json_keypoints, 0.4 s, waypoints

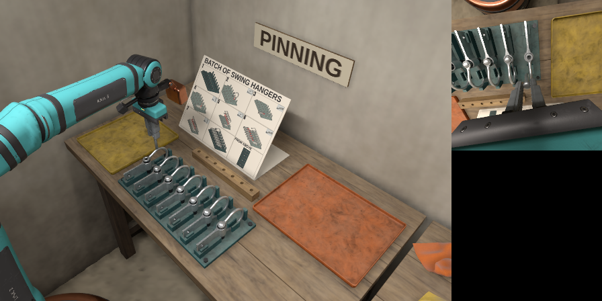R 577 278 168, 0 0 -100, -28 96 0, 16. Base. Camera 258 -609 900, 42 62 -66, 83 -56 0
{"arm": {"points": [576.4, 278.4, 288.3, 581.6, 260.5, 168.4, 571.5, 295.5, 168.3]}, "base": [0.0, 0.0, 0.000]}

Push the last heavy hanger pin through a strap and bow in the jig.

{"arm": {"points": [535.6, 283.7, 271.3, 537.4, 273.3, 151.3, 533.8, 293.3, 151.3]}, "base": [-0.1, 0.0, 0.000]}
